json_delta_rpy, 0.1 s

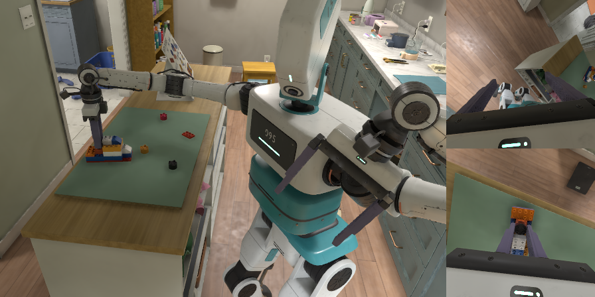R 514 -531 80, 0 0 -100, -35 -94 -1, 30. L 250 285 322, 35 -25 -90, 40 -83 39, 128. Base. Camera 637 645 770, -40 -74 -53, -89 45 4

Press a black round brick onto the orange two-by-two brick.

{"right": {"position": {"x": 0.1, "y": -0.2, "z": -2.8}, "grip": 0.16}}
